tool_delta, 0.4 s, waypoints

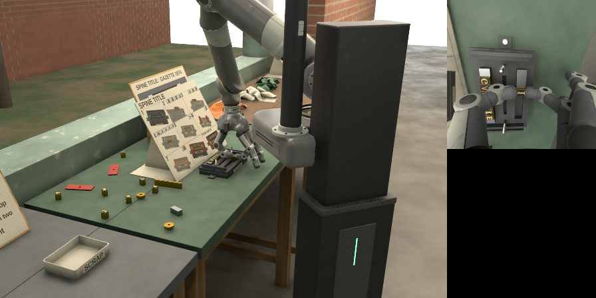R 42 631 1591, 6 100 -3, 91 -7 -40, 12, tips 0 -19 157, 30 94 177, 0 16 160, -30 95 176. Base. Camera 1462, 0 35 94, 100 0 0

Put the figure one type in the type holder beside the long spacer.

R501500500500500500501t500498500i500500500m500500500 B500500500
